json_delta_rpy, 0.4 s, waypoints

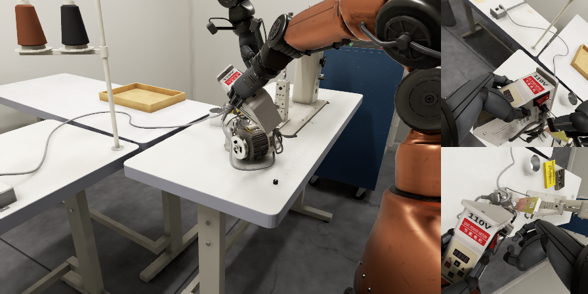R 215 -562 274, -20 64 -75, -32 -76 -56, 4, tips 15 28 90, 15 52 92, 5 37 62, -8 34 55. L 264 -524 249, -25 -84 -47, -79 -11 61, 48, tips 13 -10 105, 18 -71 105, 3 -71 105, -11 -72 102. Camera 524 257 471, -23 -88 -42, -97 25 1

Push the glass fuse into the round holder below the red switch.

{"right": {"position": {"x": 5.3, "y": 2.7, "z": -2.0}, "thumb": {"thumb_x": 0.1, "thumb_y": 0.1, "thumb_z": 0.0}, "index": {"index_x": 0.0, "index_y": 0.0, "index_z": -0.1}, "middle": {"middle_x": 0.0, "middle_y": 0.4, "middle_z": -0.4}, "ring": {"ring_x": 0.0, "ring_y": 0.0, "ring_z": 0.1}}, "left": {"position": {"x": -0.4, "y": 1.2, "z": 2.7}, "rotation": {"roll": -0.3, "pitch": 0.6, "yaw": -0.1}, "grip": 0.42, "thumb": {"thumb_x": 7.5, "thumb_y": -43.5, "thumb_z": -17.0}, "index": {"index_x": -0.4, "index_y": 28.9, "index_z": -6.1}, "middle": {"middle_x": 1.1, "middle_y": 18.2, "middle_z": -4.1}, "ring": {"ring_x": -0.4, "ring_y": 7.7, "ring_z": -0.4}}}
